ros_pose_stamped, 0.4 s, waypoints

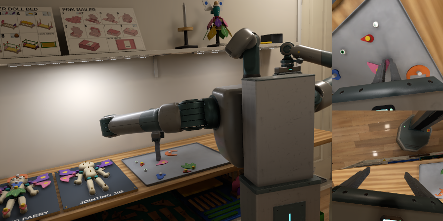R 419 -405 1111, 0 0 -100, 0 100 0, 128. L 602 308 800, 0 0 -100, 97 -23 0, 15. Base. Camera -920 519 1356, 97 -18 -18, -19 -98 -8
right_pose: {position: {x: 0.4193, y: -0.4052, z: 1.1112}, orientation: {x: 0.000, y: -1.000, z: -0.001, w: 0.001}}
right_gripper: {position: 0.1280}
left_pose: {position: {x: 0.6016, y: 0.3083, z: 0.8005}, orientation: {x: -0.785, y: -0.620, z: 0.002, w: 0.001}}
left_gripper: {position: 0.0148}
base: {forward: 0.0000, left: 0.0000, turn_left: 0.000}

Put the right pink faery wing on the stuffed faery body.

right_pose: {position: {x: 0.4192, y: -0.4051, z: 1.1113}, orientation: {x: 0.000, y: -1.000, z: -0.001, w: 0.001}}
left_pose: {position: {x: 0.6020, y: 0.3078, z: 0.8098}, orientation: {x: -0.785, y: -0.620, z: 0.002, w: 0.001}}
left_gripper: {position: 0.0138}
